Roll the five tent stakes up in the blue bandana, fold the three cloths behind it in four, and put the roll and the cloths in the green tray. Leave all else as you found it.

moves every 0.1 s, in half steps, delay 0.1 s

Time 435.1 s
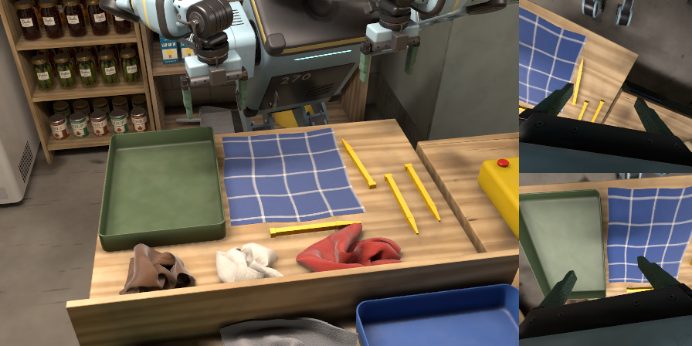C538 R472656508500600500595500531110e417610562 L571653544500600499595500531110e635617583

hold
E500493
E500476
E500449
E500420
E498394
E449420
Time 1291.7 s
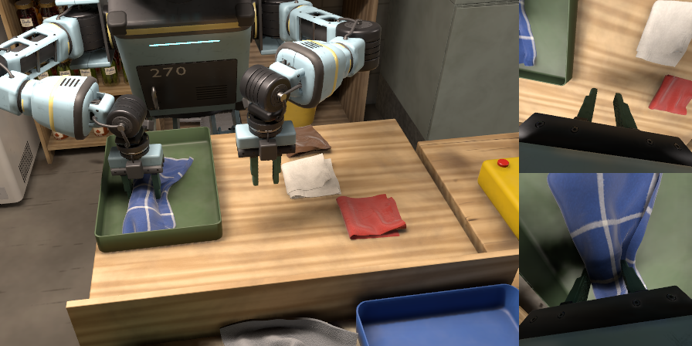C538 R428700488504600500600496504048e352630501 L498670465500600500599500513030e548624524

R500500500500500500493
R498500500
R498500500500500500493
hold
hold
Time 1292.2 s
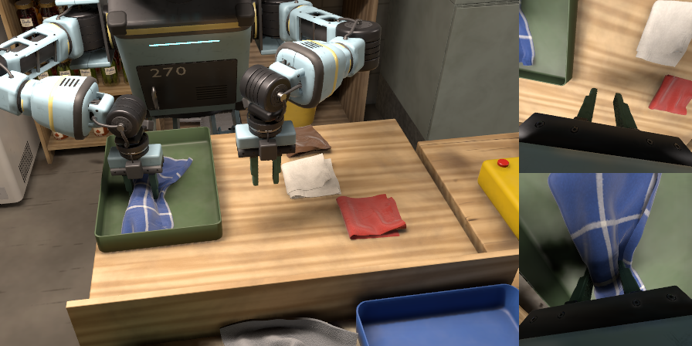C538 R428700488504600500600496504041e352630501 L498670465500600500599500513030e548624524

hold
R500498500500500500493
R500498500500500500504
R500500500500500500504
hold
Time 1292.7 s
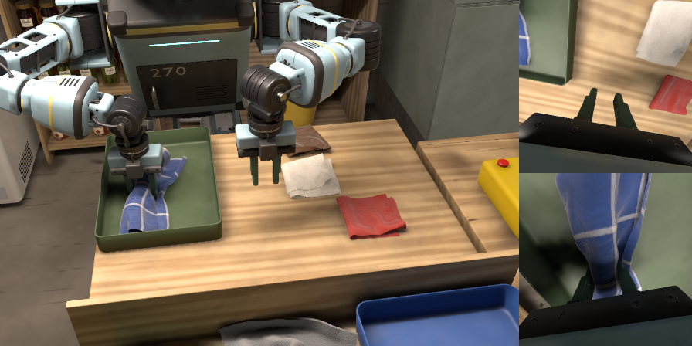C538 R428700488504600500600496504037e352630501 L498670465500600500599500513030e548624524

R500500500500500500504
R500500500500500500504e502490500
Re502492500
hold
R500502500500500500504
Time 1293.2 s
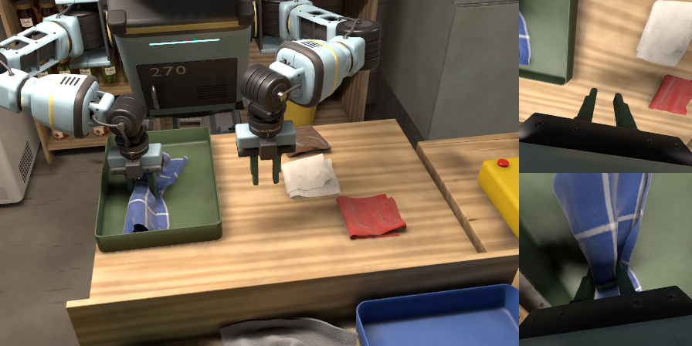C538 R428700488504600500600496504032e352629501 L498670466500600500599500513030e548623524

hold
R498496500
R490480501
R480462499500498500504
R468450500500498500504
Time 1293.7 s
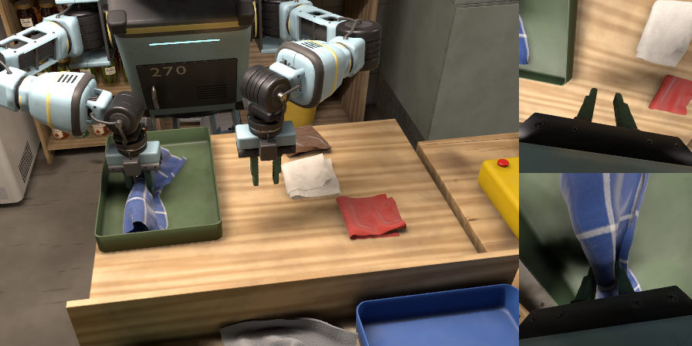C538 R426696488504600500600496505028e350627503 L498670465500600500599500513030e548623524

R459448503500496500504
R457454502500494500500
R463470503500492500500
R484496502500492500500
R504518503
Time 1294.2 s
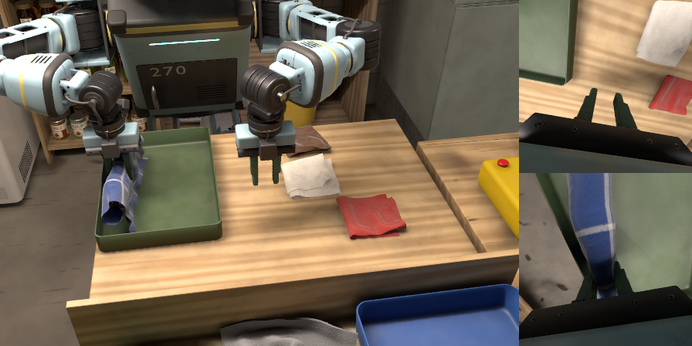C538 R417686489504600500599496509027e341623507 L498670465500600500599500513030e548623524

R524534503e524508483
R536540505e535510480
R540540505500498500500
R538536503
R530530504
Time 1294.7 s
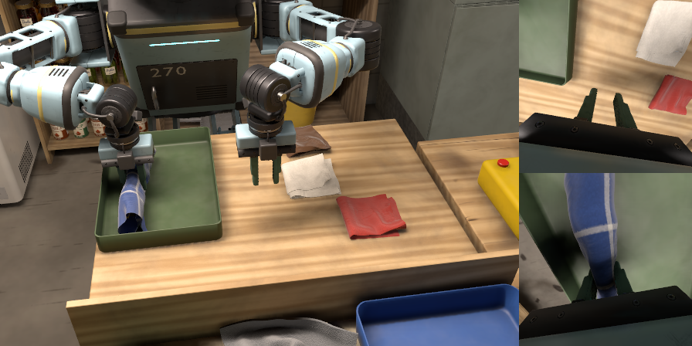C538 R425696490504600501599496512027e347626504 L498670465500600500599500513030e548624524

R522518503
R512508502
hold
hold
hold
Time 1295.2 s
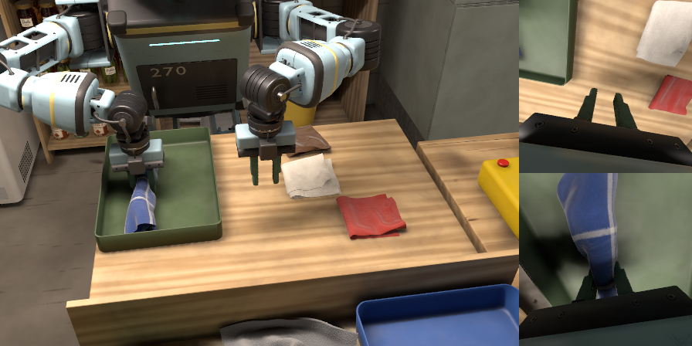C538 R429699490504600500599496511027e352629502 L498670466500600500599500513030e548624524

hold
hold
hold
hold
hold
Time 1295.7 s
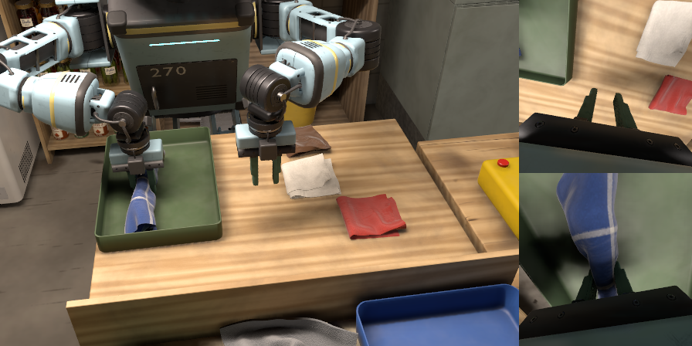C538 R429699490504600500599496511027e352629502 L498670466500600500599500513030e548624524

hold
hold
hold
R498502500501500490500
R498500500503500480500
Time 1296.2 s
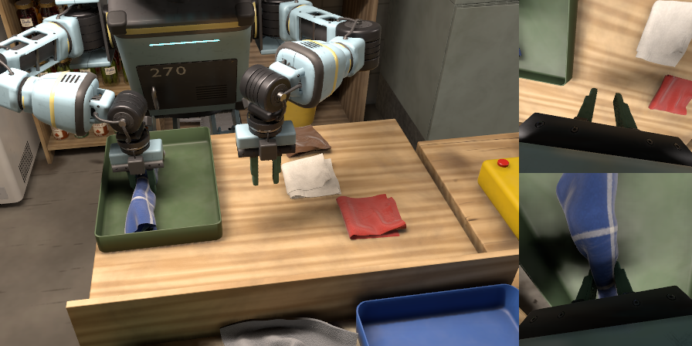C538 R429699490505600500599495511027e352629502 L498670466500600500599500513030e548624524

R496498499503500474500
R496494501503500476500
R494494501502500486500
R492498499501500496510
R492498499500500498504
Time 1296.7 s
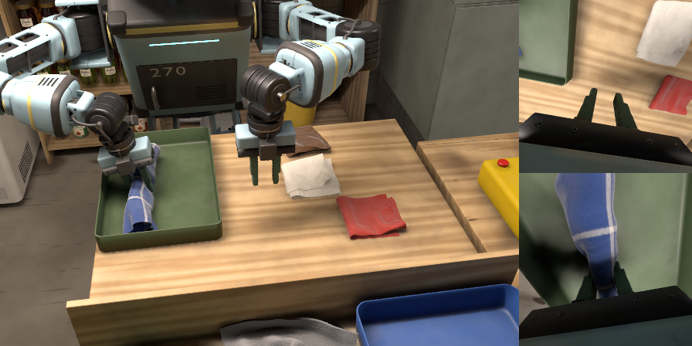C538 R427698490522597502597478511035e341633506 L498670465500600500599500513030e548624524

R490498499500500500511
R490498499
R490496499500500500521
R490496499
R490496499
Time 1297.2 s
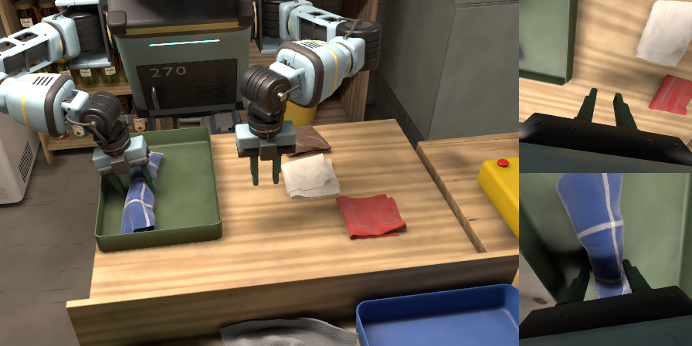C538 R425697490523597503597477511062e339632508 L498670465500600500599500513030e548624524

R490486499500500502500e496488503
R490476499499500504500e500480502
R492470501501500506500e498480502
R492468501e502478502
R490470501499500504500e497484504
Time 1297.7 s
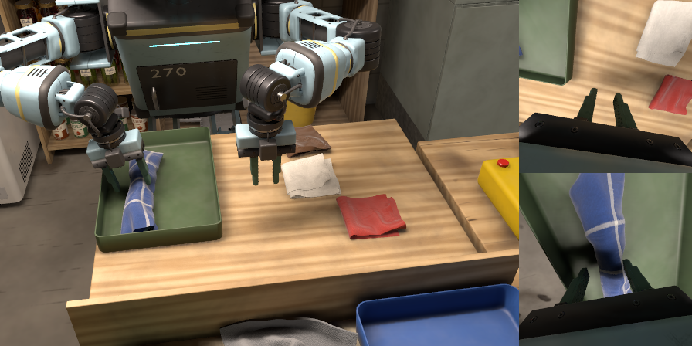C538 R422691490519598503597480511062e338628509 L498670466500600500599500513030e548624524

R490470499499500504500e497482504
R485472506e491488507
R483470510502498500500
R480474515506498499500
R480470515
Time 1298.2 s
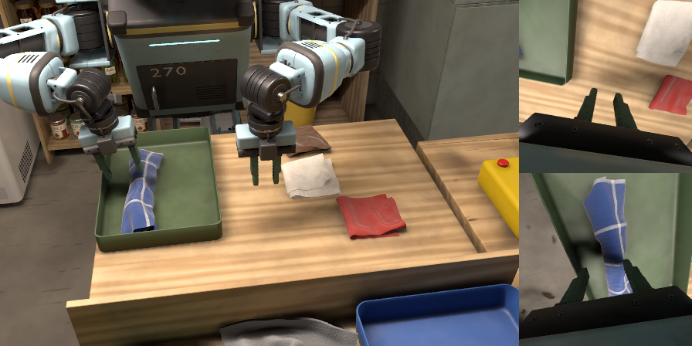C538 R418683492518598504598481511062e335625511 L498670466500600500599500513030e548624524

R480472515504500499500
R480472515506498499500
R480472513506498499500
R480474513504500499500
R489484509502500498500
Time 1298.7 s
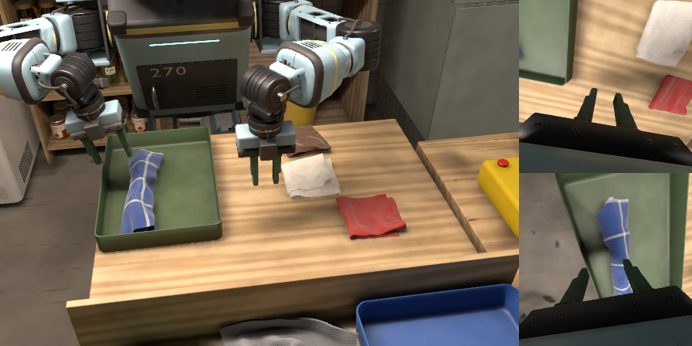C538 R413676495519598508597480511062e330623515 L498670465500600500599500513030e548624524

hold
R500500500
hold
B499500500
B490500500
B476500500
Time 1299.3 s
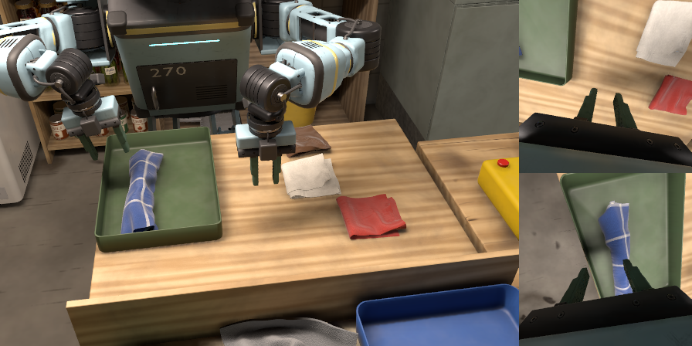C538 R412675496520598509597479511062e329623518 L498671466500600500599500513030e548624525

R499498506500500500500 B466500500
B467500500
B480500500
hold
hold
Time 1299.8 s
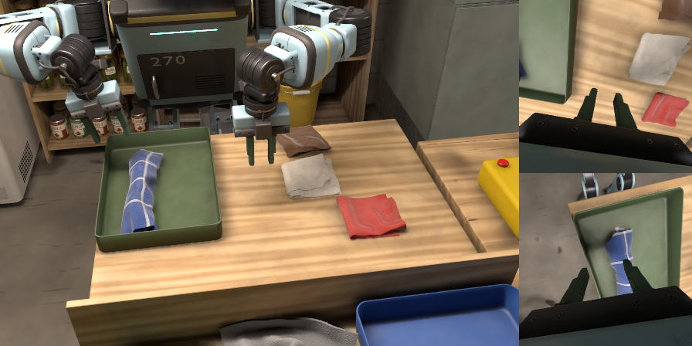C538 R410674511520598509597479511062e327623530 L496670480500600499599500513030e546624538

hold
hold
hold
hold
hold
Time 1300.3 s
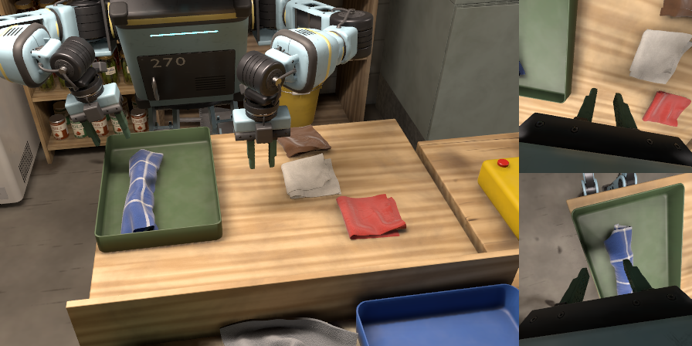C538 R410674509520598509597479511062e327623530 L496670479500600500599500513030e546624537

hold
hold
L512506534500496500500
L521514565500494498503
L527518580500492498500
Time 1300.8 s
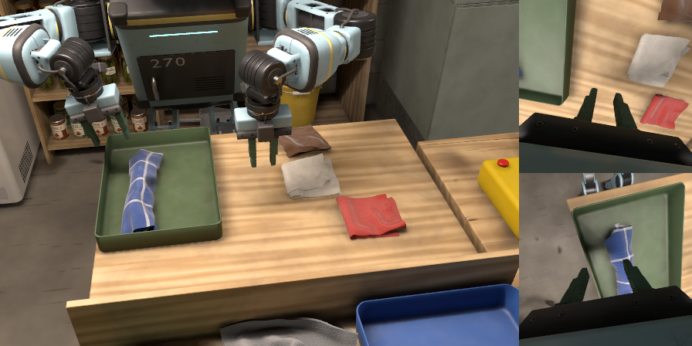C538 R410674509520598509597479511062e327623530 L498672486500600500599500516033e552624540

L527518580500492500500
L525518580502492500500e556502546
L525518580502492498504
L526516578502492498500
L528518578502492498500
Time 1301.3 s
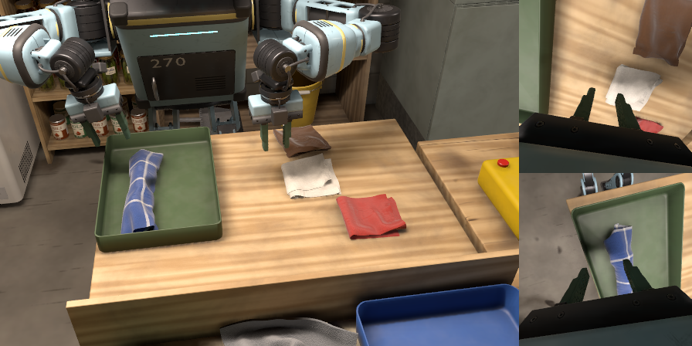C538 R410674509520598509597479511062e327623530 L505677507501600500597499523037e567626553

L526518576500492500500
L522520574500492500500
L517524567502492498500
L512528560502494498503
L509530556500496500500e522510533
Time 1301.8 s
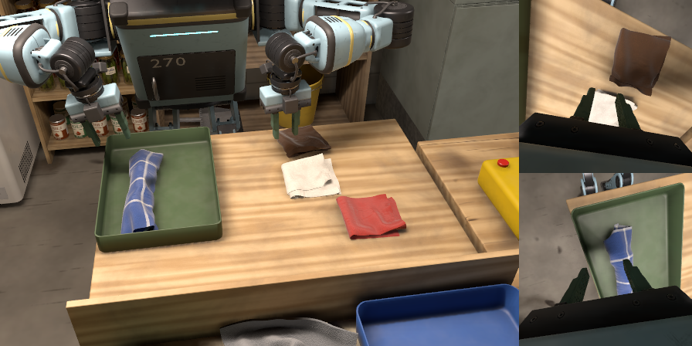C538 R410674509520598509597479511062e327623530 L511682525502600500596498529037e575629563

L507532555500496500500e522510533
L507530555500496500500e520510533
L505528551502496500500
L504518531502496500500
hold
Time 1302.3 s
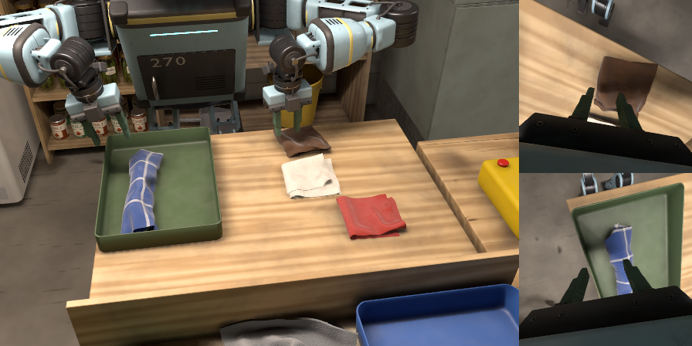C538 R410674509520598509597479511062e327623530 L512690539502600501594498533040e580632572

L500500500
hold
L500502500
L498514500
L496526501
L496530501
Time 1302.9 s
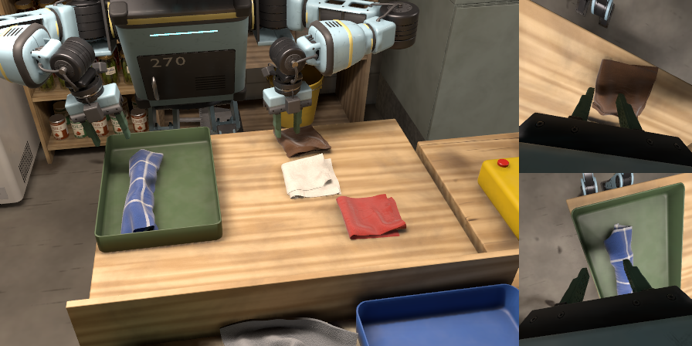C538 R410674509520598509597479511062e327623530 L512692539502600501594498534040e581633572

L498528502
L498522502
L498518502
L500514500
L500510500
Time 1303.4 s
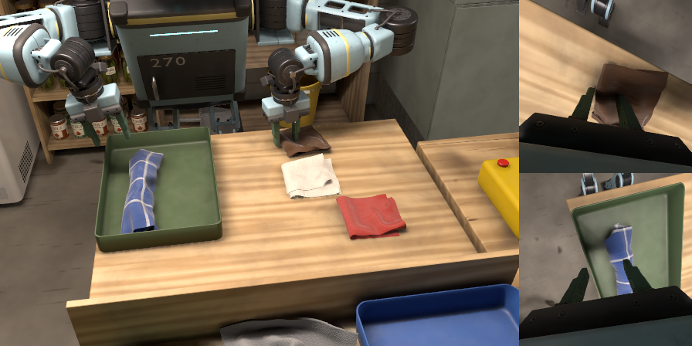C538 R410674509520598509597479511062e327623530 L512699540502600501594498534040e580637571

L500506500
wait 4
L500502500
hold
hold
hold
L500502500500500500495
hold
hold
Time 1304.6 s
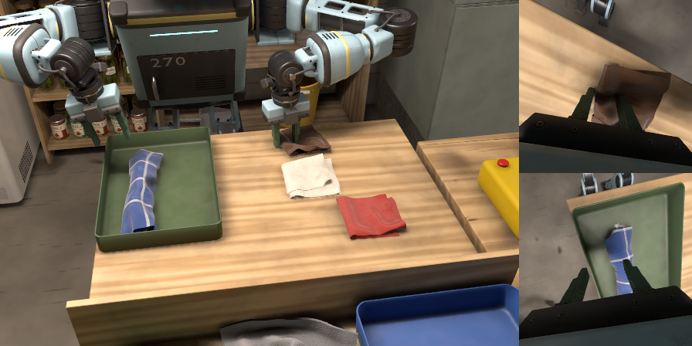C538 R410674509520598509597479511062e327623530 L512700540502600501594498534036e580637571

hold
L500502500500500502496
hold
hold
L500502500500500500496
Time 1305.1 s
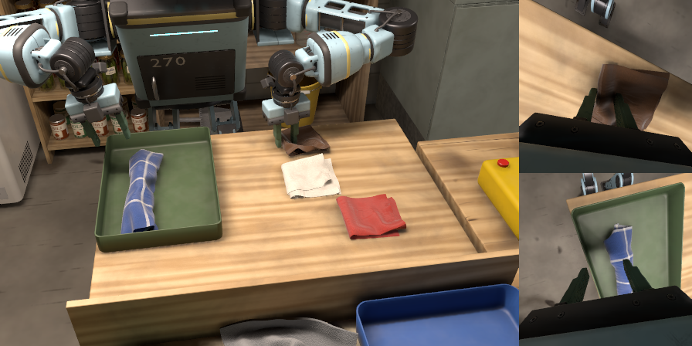C538 R410674509520598509597479511062e327623530 L512700540502600501594498534032e580637571

hold
hold
L500502500500500500495
hold
L500502500
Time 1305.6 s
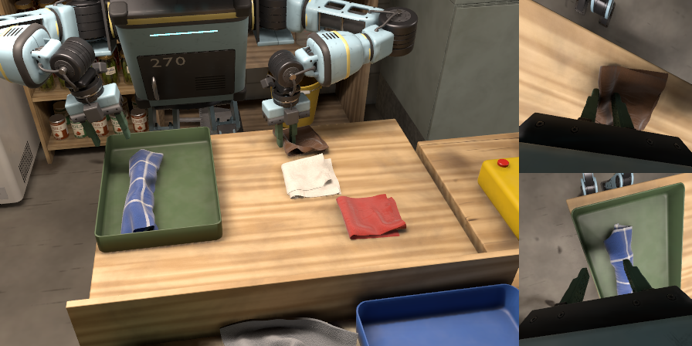C538 R410674509520598509597479511062e327623530 L512700540502600501594498534023e580637571

L500502500500500502496
hold
hold
L500502500500500500495
hold
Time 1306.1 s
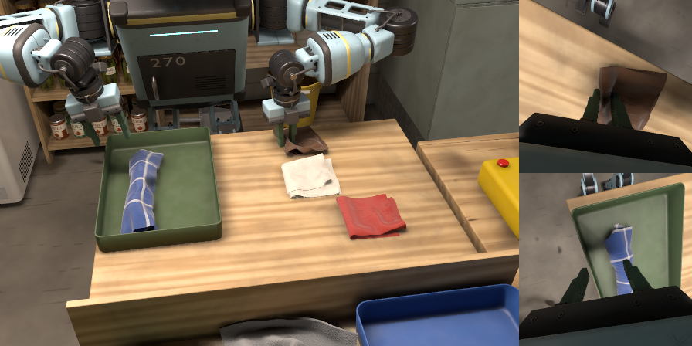C538 R410674509520598509597479511062e327623530 L512700540502600500594498534016e581637571

L502502500
L502502500500500500496
hold
L500502500500500500495
hold
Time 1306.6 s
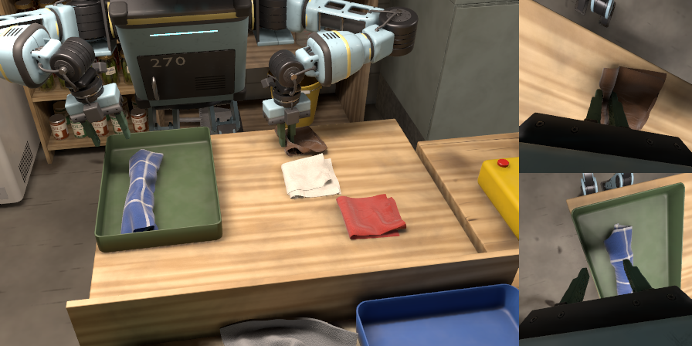C538 R410674509520598509597479511062e327623530 L512700540502600500594498534008e581637572

L502502502
hold
hold
hold
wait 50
L498484498502502498500
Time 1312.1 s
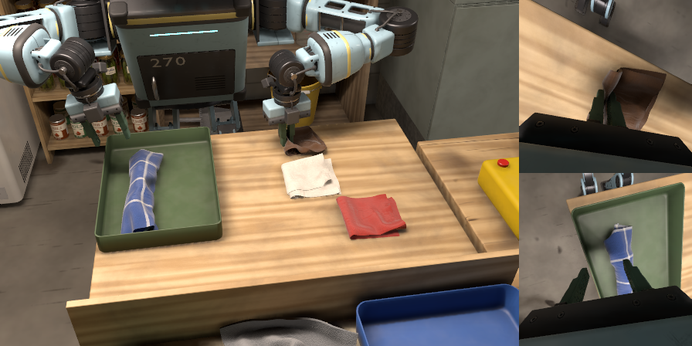C538 R410674509520598509597479511062e327623530 L512700540502600500594498534008e581637572

L497468496503504494500
L493458493503506492495
L491454491503506492500e487472474
L489450488501510494500e481468473
L485446488501514494500e483468474
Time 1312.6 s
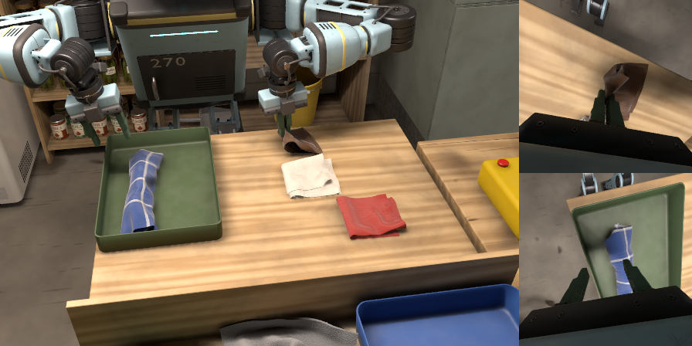C538 R410674509520598509597479511062e327623530 L510690538507600502595493529004e578633567

L484442486501514494500e476464469
L482440483501514494500
L482442483503516494500
L480446481503518494500
L477456479501522496500
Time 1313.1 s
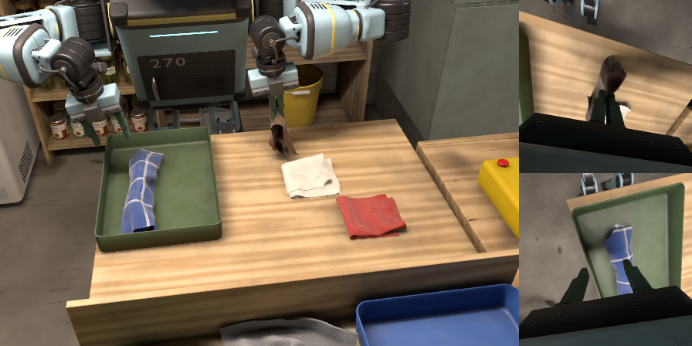C538 R410674509520598509597479511062e327623530 L506674534513599502598487515004e572624560

L473466476498528498500
L471472476498532498500
L469474474500532498500
L468476471500532498500
L469476474498532498500
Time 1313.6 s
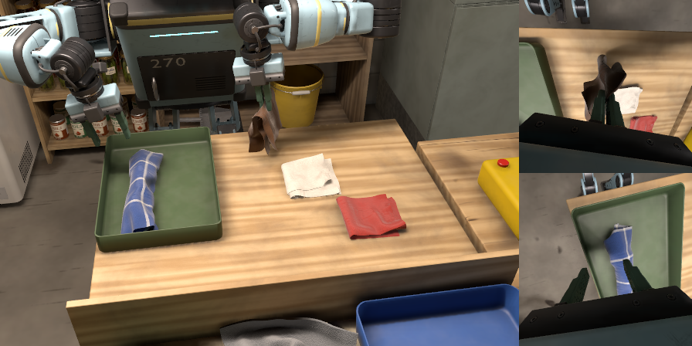C538 R410674509520598509597479511062e327623530 L497665527515599498598485485004e562618550

L469476474498532498500e470478480
L469476474500532498500e468468484
L467478473500532498500e468466486
L465480475498532500500e470474486
L463486475498532500500
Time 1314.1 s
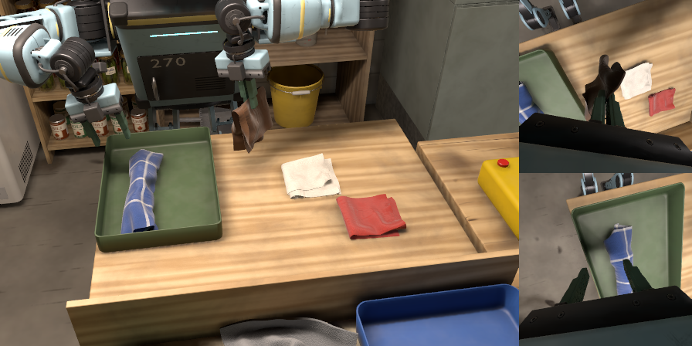C538 R410674509520598509597479511062e327623530 L488658520516598492588482457004e554611545

L461492475500532500500
L459498476500532500500
L457500476500530500500
L455500476500530500500
L455500476500532502500
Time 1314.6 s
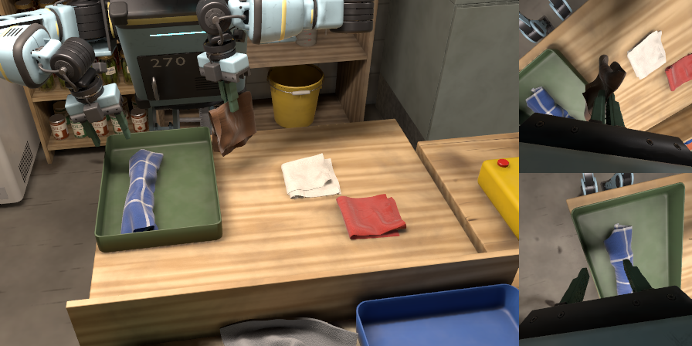C538 R410674509520598509597479511062e327623530 L478657514514598489574482435004e546611540

L457500476500532502500
L457500476500530500500
L455500476498530500500e464498485
L455500478498530502500e465498487
L458502480500530502500e467502488
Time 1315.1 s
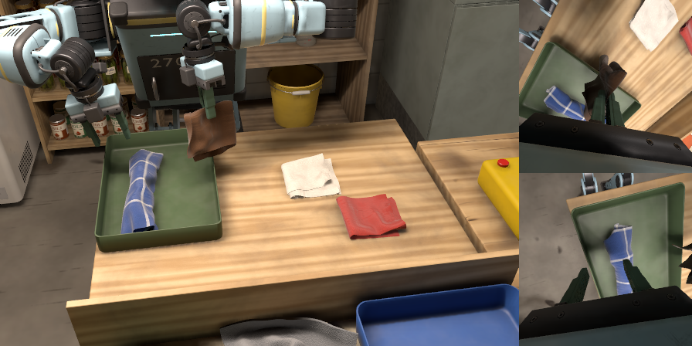C538 R410674509520598509597479511062e327623530 L466657507509598485552482416004e536612535

L460506480500530500500
L466510483498528500500
L472516486496524499500
L475520491496524499500
L477522493498524500500
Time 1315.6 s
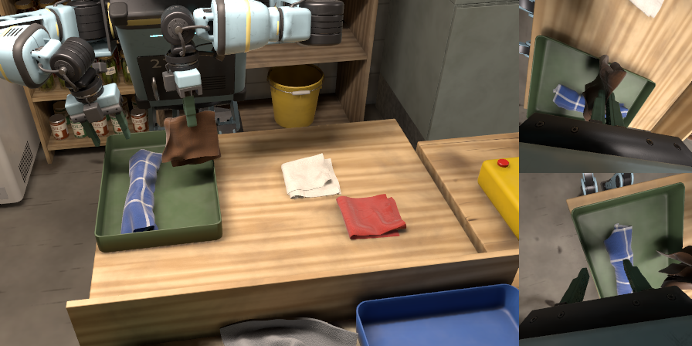C538 R410674509520598509597479511062e327623530 L457660502506598482529481406004e528614532

L477522493498522500500
L479522493496520499500
L486514496498514500500
hold
hold
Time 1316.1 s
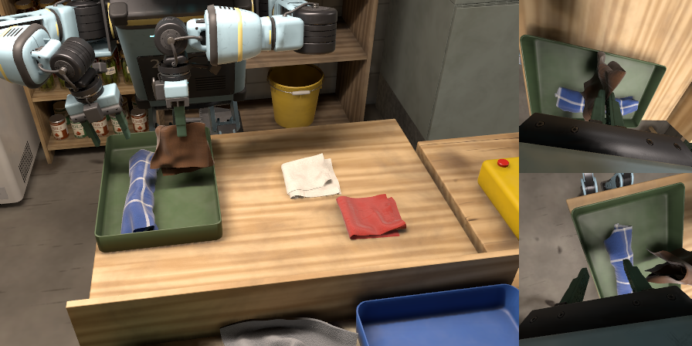C538 R410674509520598509597479511062e327623530 L452665501503598479513479403004e525617530

hold
hold
hold
hold
hold
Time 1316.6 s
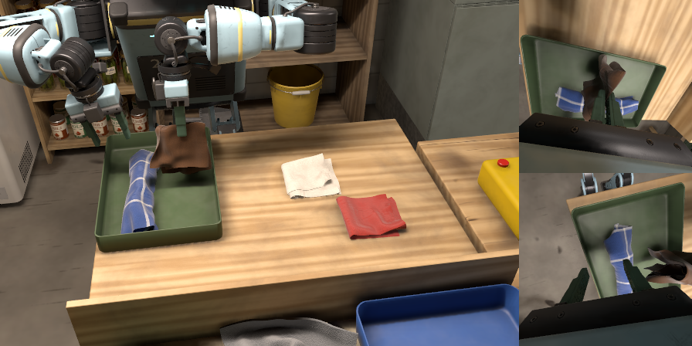C538 R410674509520598509597479511062e327623530 L452665501503598479513479403004e525617530

hold
hold
hold
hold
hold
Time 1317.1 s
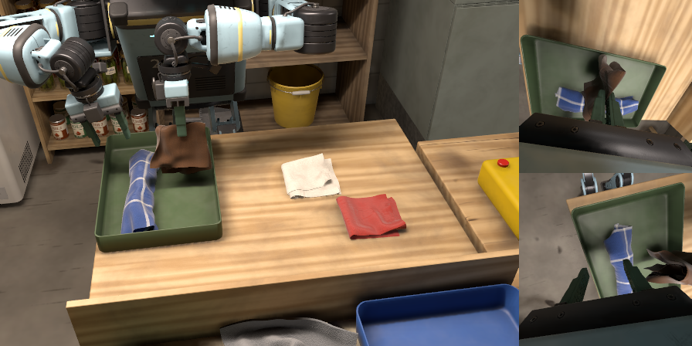C538 R410674509520598509597479511062e327623530 L452665501503598479513479403004e525617530

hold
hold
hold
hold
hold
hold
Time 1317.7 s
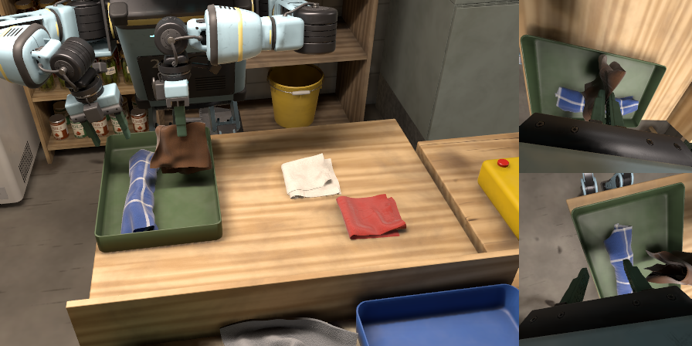C538 R410674509520598509597479511062e327623530 L452665501503598479513479403004e525617530

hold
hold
L504508472496500499500
L508514445494500499500
L509518437494500499500
L508518443492500499500e492506497
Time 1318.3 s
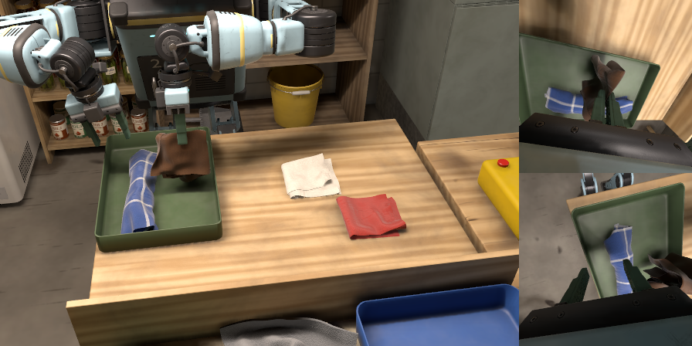C538 R410674509520598509597479511062e327623530 L453667493503597477513477404004e524619530

L506518458492500499500
L503514474492502501500
L502516486492502499500
L501516496492500499500
L498514512494500499500
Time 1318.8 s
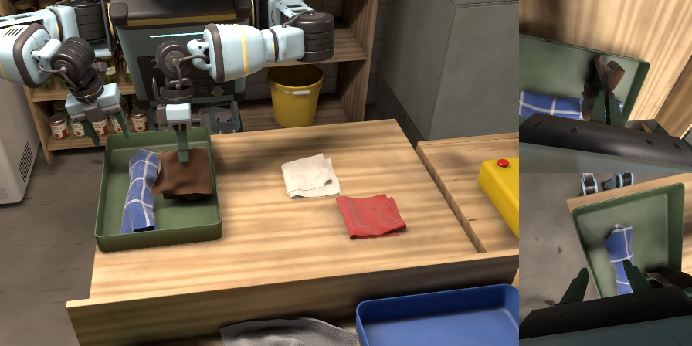C538 R410674509520598509597479511062e327623530 L454672485504595470512469406004e524621529

L497514524494500499500
L496514532494500499500
L495514536494500499500
L497512538494500499500
L497514538494500499500
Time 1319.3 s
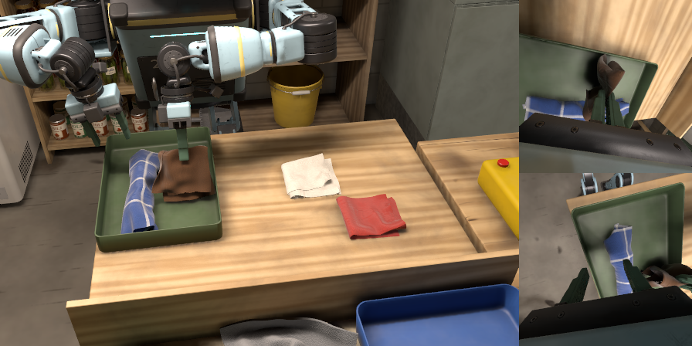C538 R410674509520598509597479511062e327623530 L453675492505593465512464407004e525622529

L495516538496500499500e500498500
L495518536496500499500e498498500
L495518536496500499500
L495520534496500499500
L495518534496500499500
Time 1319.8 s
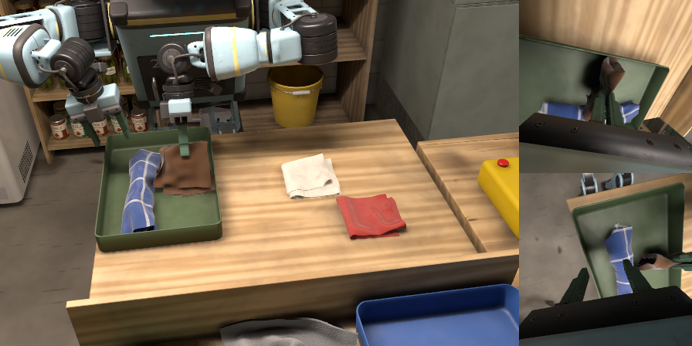C538 R410674509520598509597479511062e327623530 L452680502505592460512460409004e526622529

L495518534496500499500
L497520536496500499500
L498518532496500499500
L497510520496500499500
hold
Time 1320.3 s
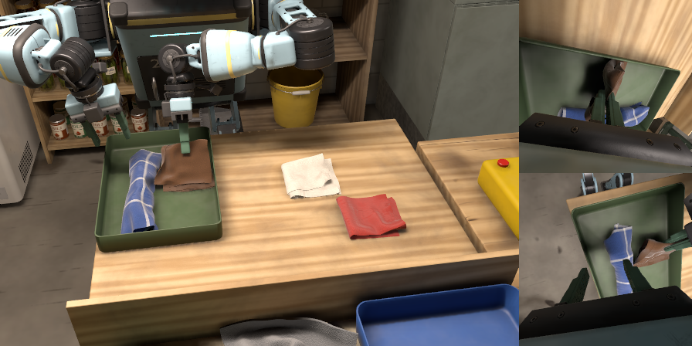C538 R410674509520598509597479511062e327623530 L451685511505590457512456411004e524624528

hold
hold
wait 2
L498510512502500500500
L498520526504500501500
L498524532504502501500
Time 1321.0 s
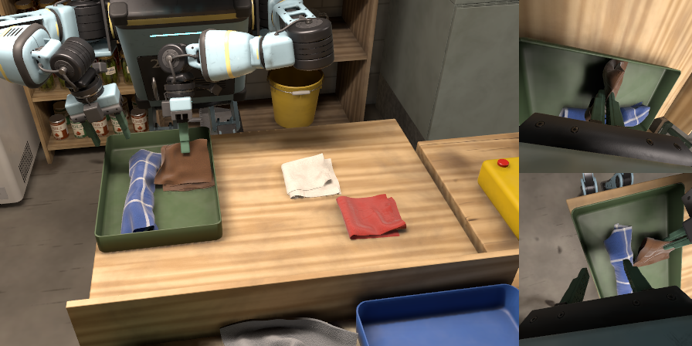C538 R410674509520598509597479511062e327623530 L451686512505590457512457411004e523625528

L496522530504502501500
L496522530504500501500e492508497
L496522530506500501500e488506498
L497520526506500501500
L499518524506500501500
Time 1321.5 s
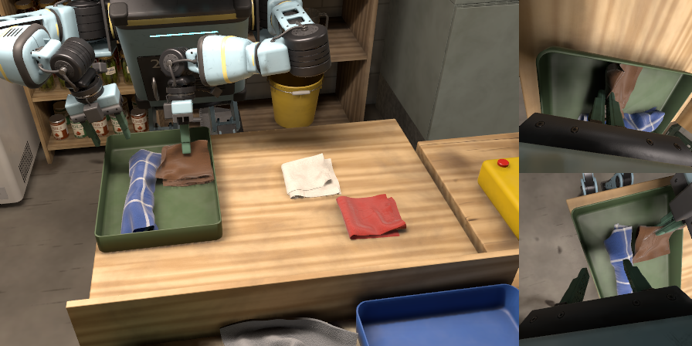C538 R410674509520598509597479511062e327623530 L450692521505592461512461409004e521628527

L499518524508500501500
L497516520508500501500
L496510512
hold
L500500502
